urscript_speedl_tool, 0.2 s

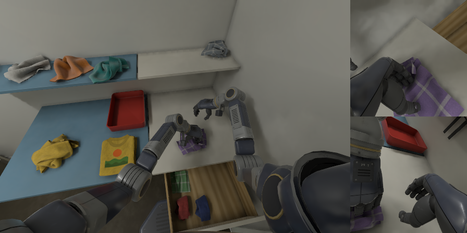R 150 614 477, -5 100 -1, -86 -3 51, 40, tips 15 19 124, 21 74 125, 4 74 125, -12 75 121, -28 76 109. L 112 715 367, 1 100 1, -99 1 -13, 42, tips 13 -3 124, 21 -60 125, 4 -60 125, -12 -60 122, -28 -83 109. Base. Head -10 52. Camera 1491, 0 79 61, 100 0 0

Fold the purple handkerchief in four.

speedl(in_tool([0.000, 0.000, 0.000, 0.00, 0.00, 0.00]), a=5) # right
rq_move(149) # right
set_thumb([0.000, 0.000, 0.000]) # right
set_index([0.000, 0.000, 0.000]) # right
set_middle([0.000, 0.000, 0.000]) # right
set_ring([0.000, 0.000, 0.000]) # right
set_little([0.000, 0.000, 0.000]) # right
speedl(in_tool([0.000, -0.001, 0.014, 0.00, 0.00, 0.00]), a=5) # left
rq_move(144) # left
set_thumb([0.000, 0.000, 0.000]) # left
set_index([0.000, 0.000, 0.000]) # left
set_middle([0.000, 0.000, 0.000]) # left
set_ring([0.000, 0.000, 0.000]) # left
set_little([0.000, 0.000, 0.000]) # left
set_base([0.000, 0.000, 0.00])
set_head([0.00, 0.00])
